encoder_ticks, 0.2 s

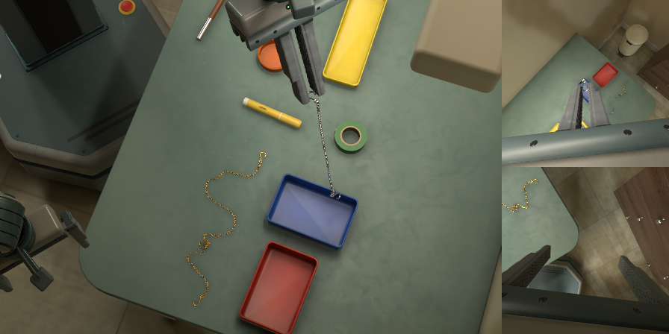R joints 100 34 -90 82 -82 97 -131, 687 -224 216, 0 0 -100, 0 -100 0, 128. L joints 125 21 -89 53 -85 98 -148, 769 213 548, 44 -1 -90, -1 -100 1, 12. Torso joints 648. Camera 1112 -48 1537, -28 14 -95, 52 86 -3
3191,2434,1027,2981,1112,3153,553,128,3476,2292,1039,2652,1075,3166,365,12,648

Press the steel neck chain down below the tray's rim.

3191,2434,1027,2981,1111,3153,553,128,3421,2330,1030,2738,1081,3144,413,0,648
